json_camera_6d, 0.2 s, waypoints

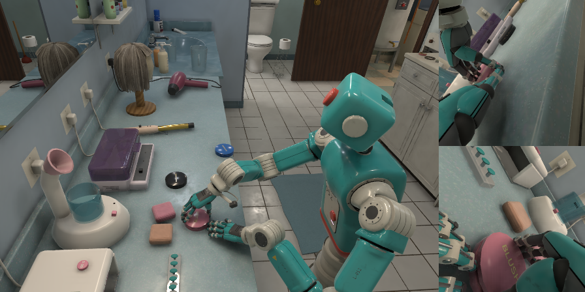R -60 204 853, -15 85 51, -92 7 -39, 63, tips 7 -3 82, 13 72 81, 1 72 82, -10 68 80, -18 63 71. L 29 262 837, -20 69 69, 81 52 -28, 20, tips 37 -69 49, 17 -95 64, 2 -102 64, -11 -95 65, -26 -80 57. Camera 1483, 3 -83 -56
{"right": {"position": [-0.060, 0.204, 0.853], "rotation": [0.368, 0.524, -0.768, -0.917, 0.068, -0.393], "gripper": 0.063, "thumb": [0.007, -0.003, 0.082], "index": [0.013, 0.072, 0.081], "middle": [0.001, 0.072, 0.082], "ring": [-0.010, 0.068, 0.080], "little": [-0.018, 0.063, 0.071]}, "left": {"position": [0.029, 0.262, 0.837], "rotation": [0.555, -0.502, 0.663, 0.807, 0.518, -0.284], "gripper": 0.020, "thumb": [0.037, -0.069, 0.049], "index": [0.017, -0.095, 0.064], "middle": [0.002, -0.102, 0.064], "ring": [-0.011, -0.095, 0.065], "little": [-0.026, -0.080, 0.057]}}

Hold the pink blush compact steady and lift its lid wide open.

{"right": {"position": [-0.058, 0.206, 0.855], "rotation": [0.372, 0.523, -0.767, -0.915, 0.069, -0.397], "gripper": 0.046, "thumb": [0.007, 0.022, 0.083], "index": [0.013, 0.053, 0.085], "middle": [0.003, 0.054, 0.083], "ring": [-0.007, 0.057, 0.081], "little": [-0.019, 0.064, 0.070]}, "left": {"position": [0.026, 0.263, 0.836], "rotation": [0.546, -0.457, 0.702, 0.810, 0.504, -0.301], "gripper": 0.020, "thumb": [0.037, -0.069, 0.049], "index": [0.017, -0.095, 0.064], "middle": [-0.009, -0.103, 0.060], "ring": [-0.011, -0.095, 0.065], "little": [-0.026, -0.081, 0.056]}}
